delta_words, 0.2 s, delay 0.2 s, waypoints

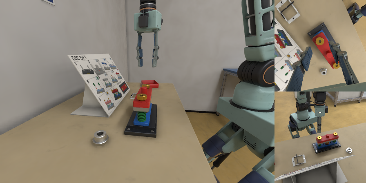R 43 39 546, 0 100 1, 89 0 -46, 52. Base. Camera 272, 0 30 95, 100 1 0

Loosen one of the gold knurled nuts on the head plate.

R left 4 down 44 near 3 cw 36 tipleft 1 B501500500
